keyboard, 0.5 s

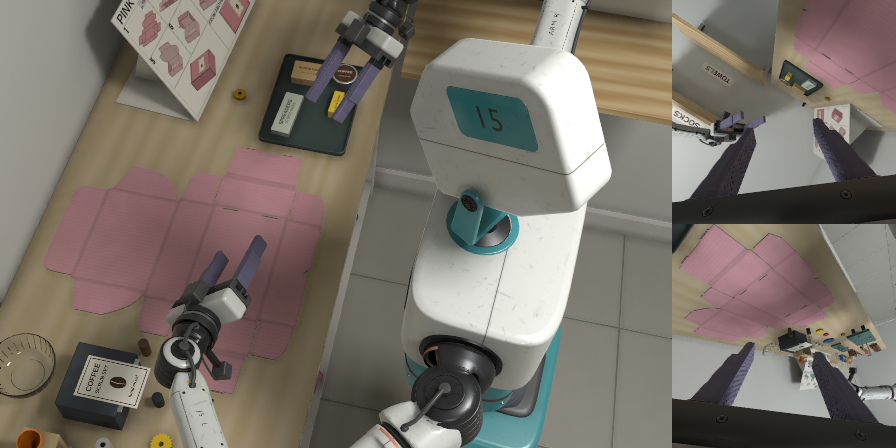R 11 1312 1079, -54 59 -60, 56 -28 -78, 77. L -132 1326 770, 27 32 91, -77 63 1, 76. Base. Camera 2399, 2 85 53, 100 -2 0

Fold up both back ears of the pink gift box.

R> a35 f7 w11 k23 e29 l6 L> a42 f6 w12 i2 q28 l26
